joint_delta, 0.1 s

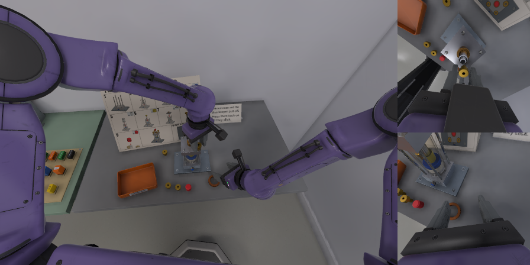R joints 120 15 24 129 -16 43 125, 434 -58 55, 52 45 -73, 66 -76 1, 65. L joints 138 3 36 101 -19 -58 111, 466 44 178, 0 0 -100, 70 -71 0, 30. Torso joints 821. Base. Head 6 51. Camera 125 8 681, 62 6 -78, 10 -99 0

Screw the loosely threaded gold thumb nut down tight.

R503500500502502499500500 L547437446504606540740500 T499 B500500500
